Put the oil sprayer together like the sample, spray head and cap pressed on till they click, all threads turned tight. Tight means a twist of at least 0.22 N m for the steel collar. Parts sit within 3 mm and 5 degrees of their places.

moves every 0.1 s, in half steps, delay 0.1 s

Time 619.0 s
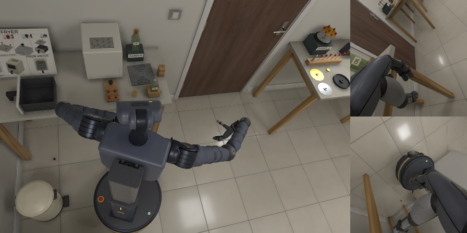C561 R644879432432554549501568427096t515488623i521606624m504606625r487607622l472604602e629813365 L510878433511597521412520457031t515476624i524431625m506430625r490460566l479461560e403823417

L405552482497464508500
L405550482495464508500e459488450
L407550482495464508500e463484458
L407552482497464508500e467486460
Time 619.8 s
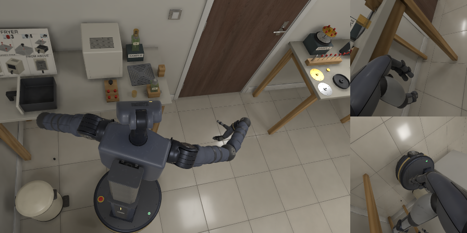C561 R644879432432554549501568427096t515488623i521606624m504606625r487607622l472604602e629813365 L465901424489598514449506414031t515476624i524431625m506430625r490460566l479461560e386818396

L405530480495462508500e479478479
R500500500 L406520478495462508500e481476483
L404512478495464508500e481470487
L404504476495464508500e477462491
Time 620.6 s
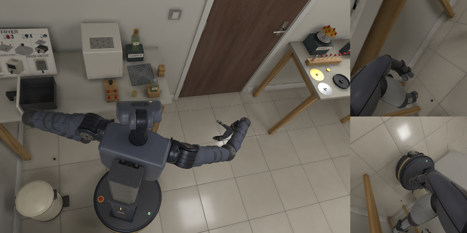C561 R644879432432554549501568427096t515488623i521606624m504606625r487607622l472604602e629813365 L422904413477597492500492400031t515476624i524431625m506430625r490460566l479461560e376802390

L406452472484468501500
L408446472484470501500
L414444471486472499500
L422444475488474499500
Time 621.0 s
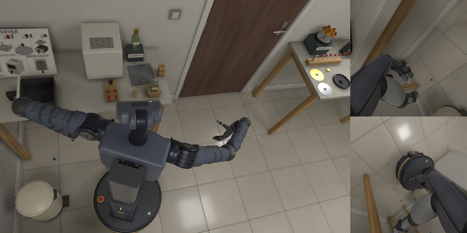C561 R644879432432554549501568427096t515488623i521606624m504606625r487607622l472604602e629813365 L404895407481596478521482404031t515476624i524431625m506430625r490460566l479461560e371779392

L439456480490480501500
L459470485492486501500
L477484491496492500500
hold
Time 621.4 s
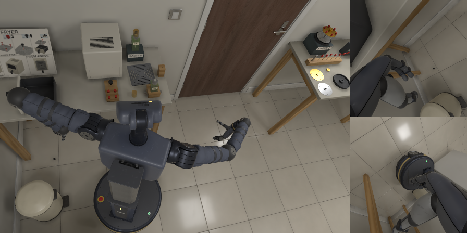C561 R644879432432554549501568427096t515488623i521606624m504606625r487607622l472604602e629813365 L391885402486594468536475410031t515476624i524431625m506430625r490460566l479461560e373761395

hold
hold
R500502500 L500502500
R500506500e500506500 L500506500e500508496
R500512500e500514498 L500514500e500514496
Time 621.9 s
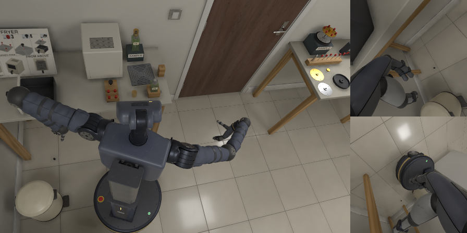C561 R644879432432554549501568427096t515488623i521606624m504606625r487607622l472604602e629813365 L390885402486594468537475411031t515476624i524431625m506430625r490460566l479461560e373760395

R500520500e500522498 L502520500e500522500
R500528500e500528500 L500528500e500528500
R500536500e500536500 L500534500e500534500
R500540500e500542500 L500542500e500542500
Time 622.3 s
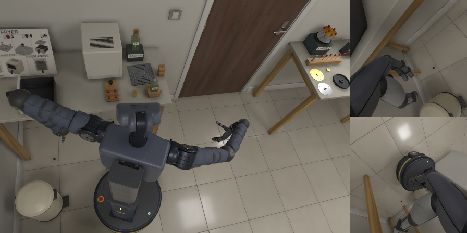C561 R644885432432554549501568427096t515488623i521606624m504606625r487607622l472604602e629817365 L390890402486594468537475410031t515476624i524431625m506430625r490460566l479461560e373765394

R500546500e498544502 L500546500e500548500
R500554500e496544506 L500552500e498554498
R500548500e498542504 L500548500e498548500
R500540500e500540498 L500540500e500540500
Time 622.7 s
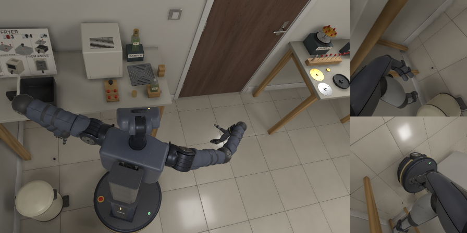C561 R644894432432554549501568427096t515488623i521606624m504606625r487607622l472604602e629826366 L390899402486594468537475411031t515476624i524431625m506430625r490460566l479461560e372775394

R500540500e500542498 L500540500e500540500
R500542500e500544500 L500542500e500544500
R500542500e500544500 L500544500e500544500
R500542500e500542500 L500542500e500542500
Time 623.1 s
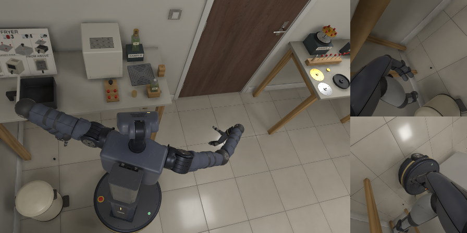C561 R644904432432554549501568427096t515488623i521606624m504606625r487607622l472604602e629836366 L390910402486594468537475411031t515476624i524431625m506430625r490460566l479461560e372784394

R500540500e500540498 L500540500e500540500
R500542500e500542500 L500542500e500542500
R500542500e502542498 L500542500e500542500
R500544500e500544498 L500542500e500542500
